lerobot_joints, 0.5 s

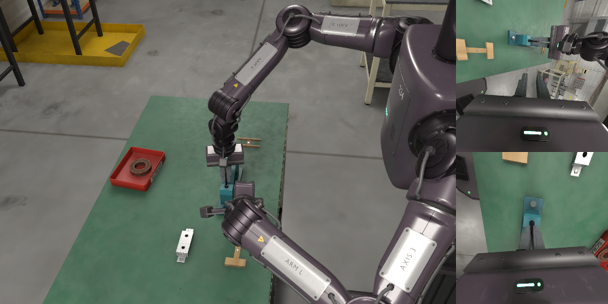R joints 91 20 -125 73 -57 9 -137, 547 -149 119, 1 -1 -100, 98 22 1, 5. L joints 34 47 -45 105 -58 6 129, 461 39 242, 9 -81 -58, 4 -58 81, 18. Torso joints 912. Base. Camera 354 808 1076, 14 -74 -66, -99 -15 -4
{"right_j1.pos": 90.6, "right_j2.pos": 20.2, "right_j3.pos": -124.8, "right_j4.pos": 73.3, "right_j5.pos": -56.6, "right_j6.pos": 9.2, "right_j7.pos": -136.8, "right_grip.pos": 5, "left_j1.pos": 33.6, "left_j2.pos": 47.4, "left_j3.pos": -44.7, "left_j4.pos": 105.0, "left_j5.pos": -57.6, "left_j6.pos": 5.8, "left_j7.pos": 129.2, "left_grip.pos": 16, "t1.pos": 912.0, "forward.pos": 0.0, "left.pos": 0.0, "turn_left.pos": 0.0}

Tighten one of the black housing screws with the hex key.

{"right_j1.pos": 82.3, "right_j2.pos": 24.2, "right_j3.pos": -109.6, "right_j4.pos": 72.0, "right_j5.pos": -65.9, "right_j6.pos": -0.3, "right_j7.pos": -78.8, "right_grip.pos": 0, "left_j1.pos": 33.6, "left_j2.pos": 47.5, "left_j3.pos": -44.7, "left_j4.pos": 105.0, "left_j5.pos": -57.6, "left_j6.pos": 5.8, "left_j7.pos": 129.2, "left_grip.pos": 16, "t1.pos": 911.9, "forward.pos": 0.0, "left.pos": -0.2, "turn_left.pos": 0.0}
